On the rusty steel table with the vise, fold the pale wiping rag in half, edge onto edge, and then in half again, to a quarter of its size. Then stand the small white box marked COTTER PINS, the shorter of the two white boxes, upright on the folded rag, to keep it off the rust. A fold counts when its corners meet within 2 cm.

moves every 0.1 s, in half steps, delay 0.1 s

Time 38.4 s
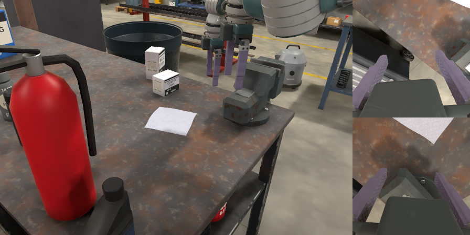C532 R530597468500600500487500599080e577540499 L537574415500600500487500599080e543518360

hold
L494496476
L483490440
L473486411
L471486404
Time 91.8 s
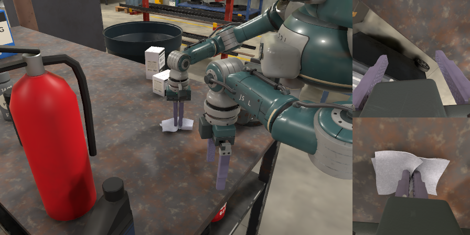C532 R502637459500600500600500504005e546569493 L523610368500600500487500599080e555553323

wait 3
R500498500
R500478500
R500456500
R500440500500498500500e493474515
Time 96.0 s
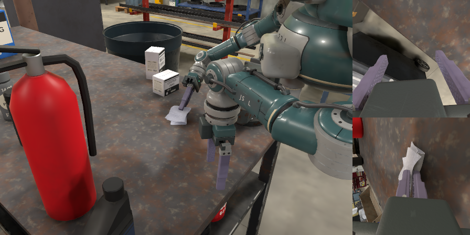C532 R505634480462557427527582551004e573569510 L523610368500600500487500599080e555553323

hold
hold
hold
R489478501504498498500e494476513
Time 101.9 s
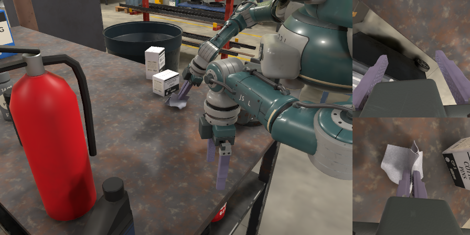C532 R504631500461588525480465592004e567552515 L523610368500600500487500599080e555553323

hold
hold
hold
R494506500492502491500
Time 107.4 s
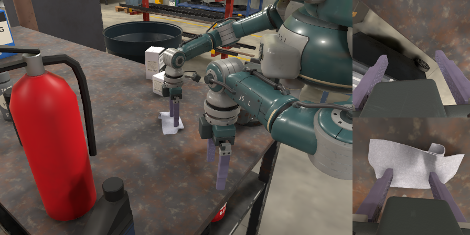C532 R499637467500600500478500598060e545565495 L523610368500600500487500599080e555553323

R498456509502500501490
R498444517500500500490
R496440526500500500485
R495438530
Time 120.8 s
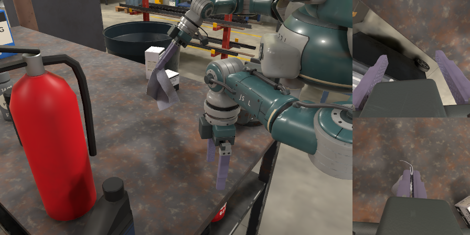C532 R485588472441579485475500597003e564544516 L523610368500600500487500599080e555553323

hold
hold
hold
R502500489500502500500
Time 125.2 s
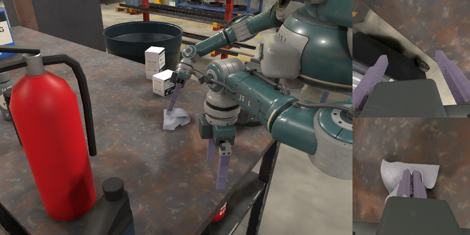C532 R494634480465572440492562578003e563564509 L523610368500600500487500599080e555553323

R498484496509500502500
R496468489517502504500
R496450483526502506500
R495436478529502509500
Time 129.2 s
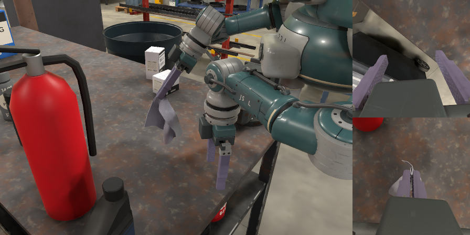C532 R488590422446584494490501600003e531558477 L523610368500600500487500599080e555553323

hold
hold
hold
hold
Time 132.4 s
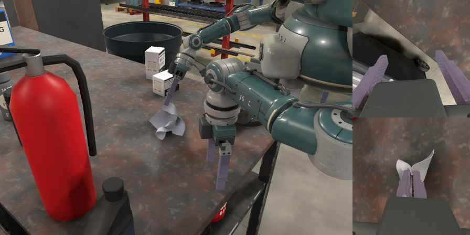C532 R491620465461576448492554584003e564555513 L523610368500600500487500599080e555553323

R504546556487496494500
R504542554488496495500
R502538549491496495500
R505536546493498496500
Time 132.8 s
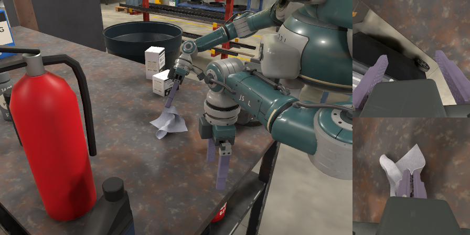C532 R492629476465572440492562578003e563562511 L523610368500600500487500599080e555553323

R502528538
R502522528498500499500
R500512516
hold
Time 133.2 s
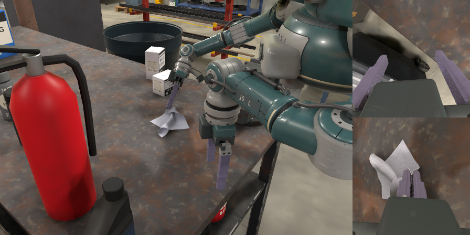C532 R492634482467570437493564576003e561567507 L523610368500600500487500599080e555553323

R500500503500500500500
R500500500
hold
hold
hold
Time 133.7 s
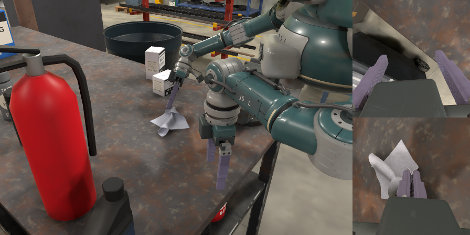C532 R492634483467570437493564576003e560567506 L523610368500600500487500599080e555553323

hold
R500498497500500500509
R501496496500500500520
R501494493
R501492496500500500521
R506482505
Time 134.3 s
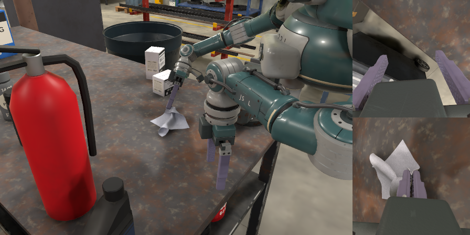C532 R492634482467570437493564576003e561567507 L523610368500600500487500599080e555553323

R511470518503498500515
R513460516513488498500
R511456502527476497500
R507460482541462495500
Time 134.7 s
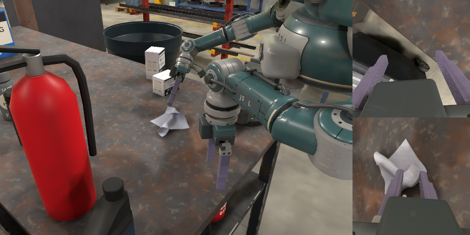C532 R494629484468572439491562578026e563563510 L523610368500600500487500599080e555553323

R503468469551450496505
R498476462552444497500
R498482459551440499500
R500492463546436502500
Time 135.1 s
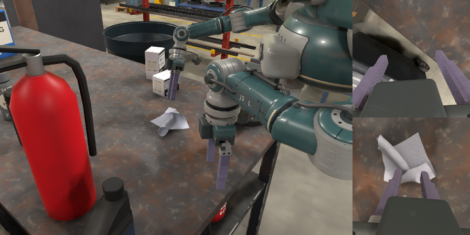C532 R495622479486589457467537587031e557557510 L523610368500600500487500599080e555553323

R501498462541432504503
R501506462536428504500
R500510460533428505500
R500512460531428503500
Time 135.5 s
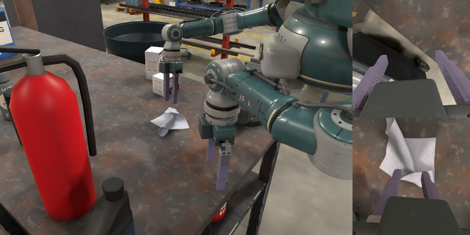C532 R495621472498598481431513571034e548558503 L523610368500600500487500599080e555553323

R500510463529432503500e466500460
R498506475519454503500
R498502490509480502500
hold
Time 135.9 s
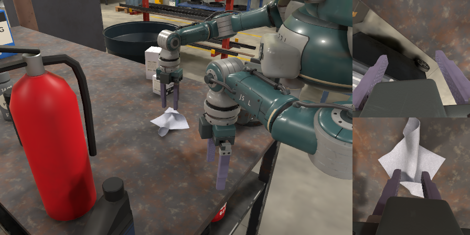C532 R495623465500600499407500537034e541559495 L523610368500600500487500599080e555553323

hold
R500500500
R500512497
R498532490500504500500
R495550485500506500500
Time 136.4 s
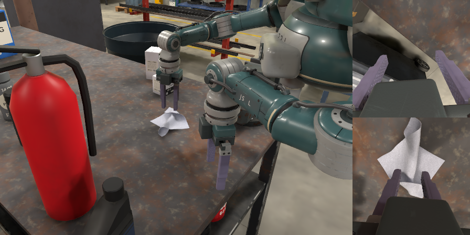C532 R495624465500600500406500535034e541559495 L523610368500600500487500599080e555553323

R494556482500508500500
R496550486500506500500
R498540493500504500500
R500532497
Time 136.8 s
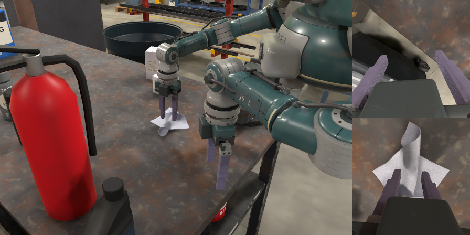C532 R494633462500600500408500539034e540563490 L523610368500600500487500599080e555553323

R500528500
R500522500500500500512
hold
hold
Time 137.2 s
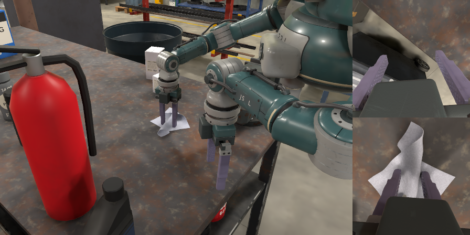C532 R494639462500600500408500540034e540566488 L523610368500600500487500599080e555553323

hold
hold
hold
R504502498500500500513
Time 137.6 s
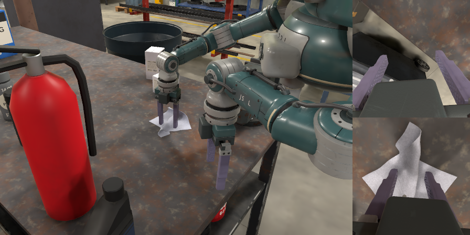C532 R493639462500600500408500540045e540566488 L523610368500600500487500599080e555553323

R508502497
R512502495500500500516
R515502495
R515502495500500500513
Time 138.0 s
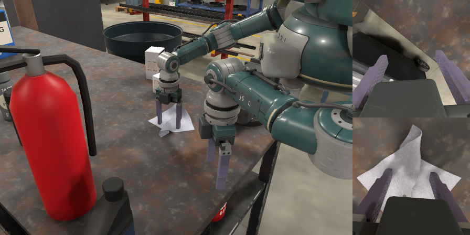C532 R494639461500600500408500540067e541566489 L523610368500600500487500599080e555553323

R515502495
R514502496
R511502496
R510502498
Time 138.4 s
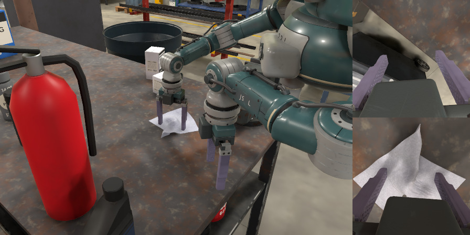C532 R497639460500600500408500540080e542566490 L523610368500600500487500599080e555553323

R507502498
hold
hold
R503494500
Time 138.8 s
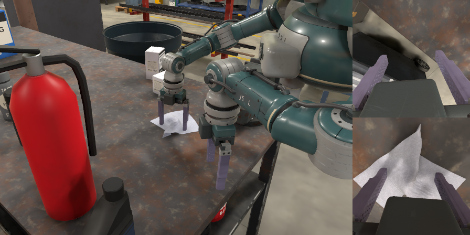C532 R498639460500600500408500540080e542566491 L523610368500600500487500599080e555553323

R503478500
R500458503500500500490
R498446509500500500493
R497440516500500500480
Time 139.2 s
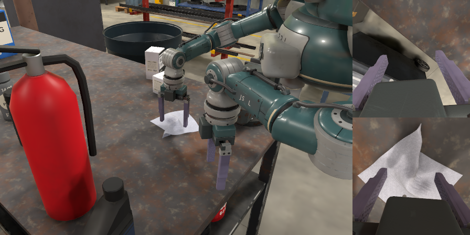C532 R498634460500600500408500540080e542565492 L523610368500600500487500599080e555553323

R499440520
R497450519
hold
R500492503
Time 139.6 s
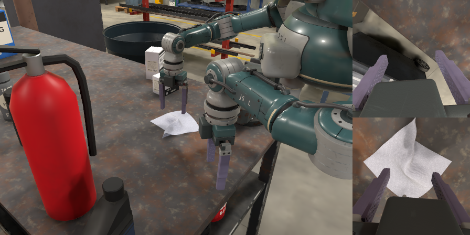C532 R498624463500600500408500540065e543560496 L523610368500600500487500599080e555553323

hold
hold
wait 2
R498506493500502500491
R499512486500504500482
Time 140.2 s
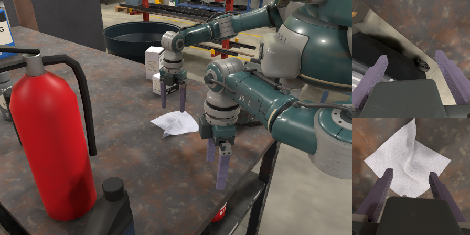C532 R498623463500600500408500540060e543560496 L523610368500600500487500599080e555553323

R500516482500506500500
R500518482500506500471
R498522480500506500500
R498528477500504500488
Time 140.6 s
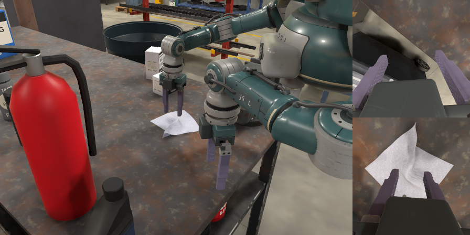C532 R497627459500600500410500543032e541562493 L523610368500600500487500599080e555553323

R497536479
R497540482500502500500
R499538489
R500534494
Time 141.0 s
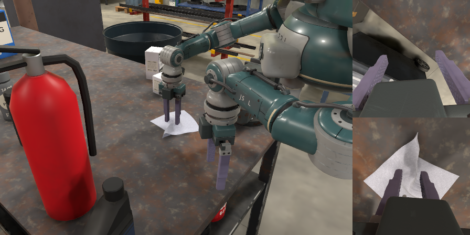C532 R497633456500600500411500545029e541564490 L523610368500600500487500599080e555553323

R498530499
R498528499500500500531
R500518500
hold
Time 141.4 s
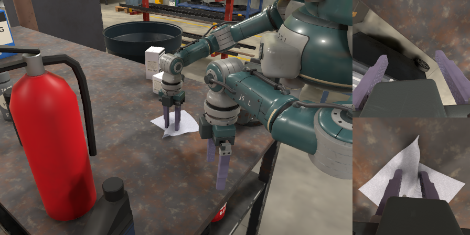C532 R497639456500600500411500545029e541567488 L523610368500600500487500599080e555553323

hold
hold
hold
hold
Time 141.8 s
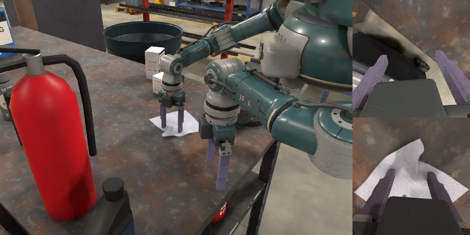C532 R497639456500600500411500545058e541567487 L523610368500600500487500599080e555553323

hold
hold
hold
R502498501
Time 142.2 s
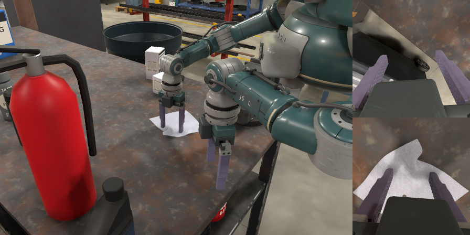C532 R497639456500600500411500545060e541567487 L523610368500600500487500599080e555553323

R502486501
R502472501500500500497
R502458507500506500500
R507454516500514500495e503476527
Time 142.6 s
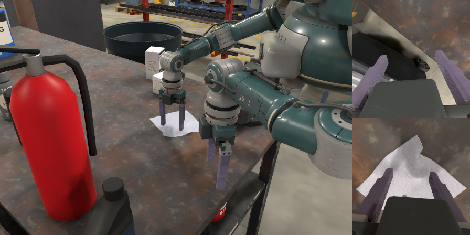C532 R497636456500600500411500545060e541566488 L523610368500600500487500599080e555553323

R512454526500522500500e508472536
R515454534500528500497e514476539
R518454537500532500500
R518456537500532500500
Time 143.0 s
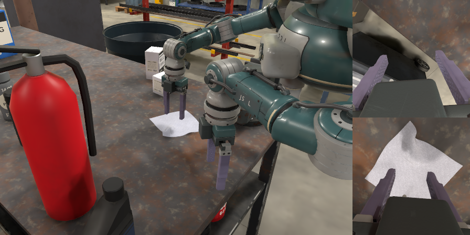C532 R499627461499600500419500558052e542562494 L523610368500600500487500599080e555553323

R513472524501520498500
R507490511500510497500
R500500500
hold
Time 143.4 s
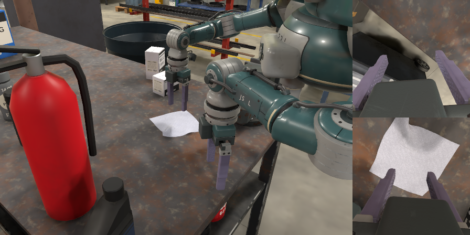C532 R501622465500600500427500568052e545559499 L523610368500600500487500599080e555553323

hold
R488510480500520500488
R475522458500542500477
R467530443500554500500
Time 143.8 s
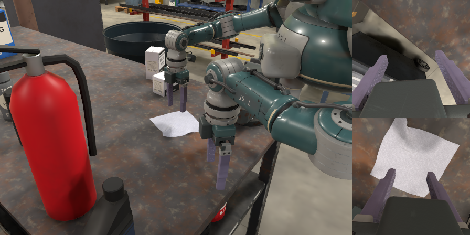C532 R500623463500600500432500573052e544560498 L523610368500600500487500599080e555553323

R469530444502554501472
R472530450502548501500
R475530455499542502500
R479532466499530502500
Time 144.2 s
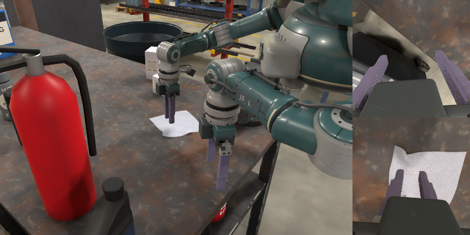C532 R494629452501600501461500592024e539564487 L523610368500600500487500599080e555553323

R482532474499520502500
R489532482500510500500
R495530490500506500500
R498528496
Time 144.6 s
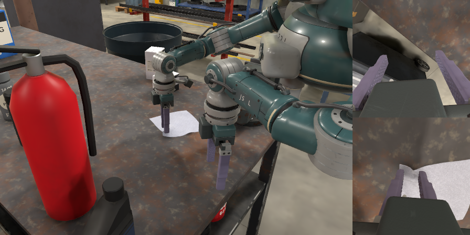C532 R491635448501600500473500596024e537567479 L523610368500600500487500599080e555553323

R500526500502500501510
R501516498
R500506497499500502518
R501502496
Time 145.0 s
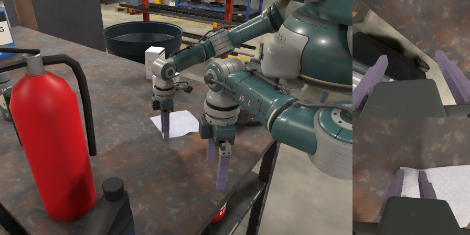C532 R491639447500600501473499596026e537569477 L523610368500600500487500599080e555553323

R502502494
R502502494
R502502494
hold
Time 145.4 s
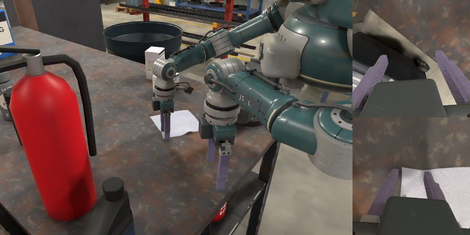C532 R491639446500600500474500596042e537569477 L523610368500600500487500599080e555553323

R503498497
R503484497
R503468500500504500500
R507458511500528500500
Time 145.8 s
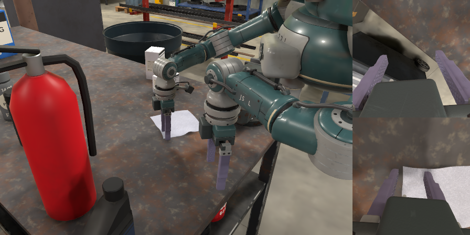C532 R492637446500600500474500596042e537569477 L523610368500600500487500599080e555553323

R515462523500554500503
R521472531500576500500e515494541
R523476535501584498505
R523478535500586497500
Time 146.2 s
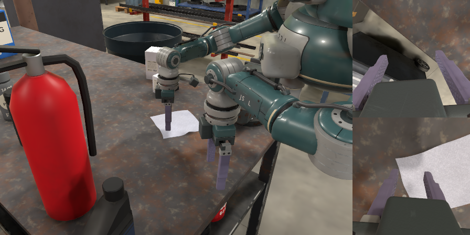C532 R494631450499600500510500599042e538567483 L523610368500600500487500599080e555553323

R525480535498586499505
R525480535500588500500
R524480536500588500500
R523478535500588500500
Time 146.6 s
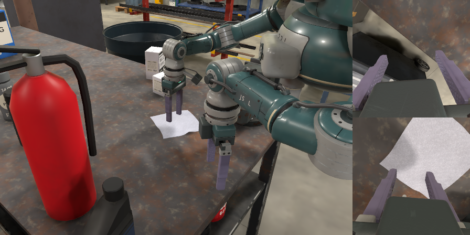C532 R499626457500600500563500578048e543567490 L523610368500600500487500599080e555553323

R522480532500582500500
R514488520501556498500
R507496511501526498503
hold
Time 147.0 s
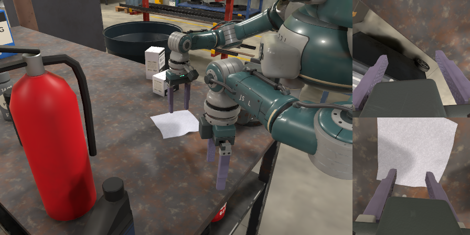C532 R503623462500600500591500542048e547567496 L523610368500600500487500599080e555553323

R500500500
hold
hold
hold
R499508504498464499500
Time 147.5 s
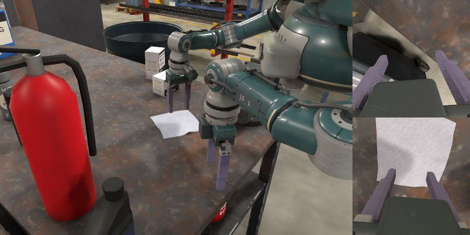C532 R503623462500600500591500541051e547567495 L523610368500600500487500599080e555553323

R499514507498430499500
R497520510500406500500
R497520510500404500500
R497520510500404500500
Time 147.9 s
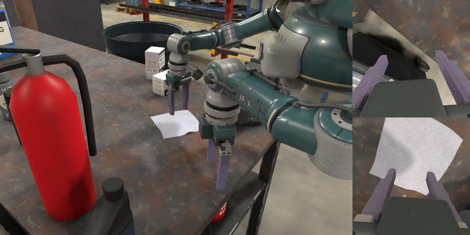C532 R502626463500600500570500571051e547567496 L523610368500600500487500599080e555553323

R498520511500404500500
R497520510499406502500
R497520510500406500500
R497522510500412500500
